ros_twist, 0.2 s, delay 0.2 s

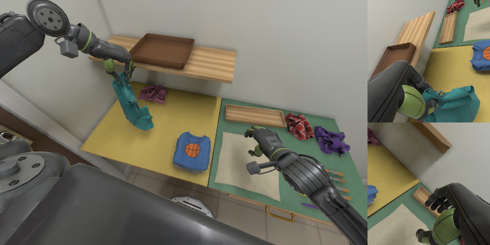R 407 -130 193, 29 12 -95, 88 35 31, 48, tips 15 15 124, 21 78 126, 4 78 125, -13 79 122, -28 81 110. L 402 356 366, 2 2 -100, -75 67 0, 3, tips 16 -29 124, 19 -46 124, 4 -46 125, -13 -47 122, -28 -90 109. Base. Head 20 55. Camera 89 26 677, 54 20 -82, 34 -94 0

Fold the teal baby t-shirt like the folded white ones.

right_twist: {linear: {x: -0.047, y: 0.068, z: -0.001}, angular: {x: 0.00, y: -0.04, z: 0.19}}
right_gripper: {position: 0.048}
right_thumb: {thumb_x: 0.000, thumb_y: 0.000, thumb_z: 0.000}
right_index: {index_x: 0.000, index_y: 0.000, index_z: 0.000}
right_middle: {middle_x: 0.000, middle_y: 0.000, middle_z: 0.000}
right_ring: {ring_x: 0.000, ring_y: 0.000, ring_z: 0.000}
right_little: {little_x: 0.000, little_y: 0.000, little_z: 0.000}
left_twist: {linear: {x: -0.027, y: 0.007, z: -0.017}, angular: {x: 0.10, y: 0.16, z: -0.55}}
left_gripper: {position: 0.000}
left_thumb: {thumb_x: 0.000, thumb_y: 0.000, thumb_z: 0.000}
left_index: {index_x: 0.000, index_y: 0.000, index_z: 0.000}
left_middle: {middle_x: 0.000, middle_y: 0.000, middle_z: 0.000}
left_ring: {ring_x: 0.000, ring_y: 0.000, ring_z: 0.000}
left_little: {little_x: 0.000, little_y: 0.000, little_z: 0.000}
cmd_vel: {linear: {x: 0.000, y: 0.000}, angular: {z: 0.00}}
head: {pan: 0.00, tilt: 0.00}
